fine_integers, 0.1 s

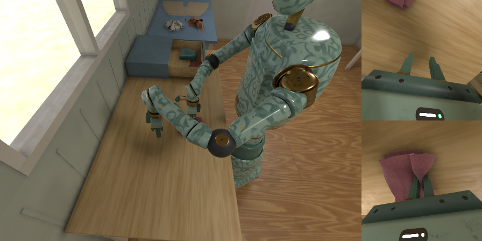R 394 65 24, -1 15 -99, 1 -99 -15, 11. L 546 250 157, 0 0 -100, -17 99 0, 40. Base. Camera 419 716 813, 3 -63 -77, -100 -8 2
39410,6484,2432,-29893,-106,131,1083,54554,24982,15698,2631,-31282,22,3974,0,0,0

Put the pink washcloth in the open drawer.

39427,6497,2203,-29904,-92,169,543,54591,25012,15668,2632,-31284,36,3974,2,-11,-1
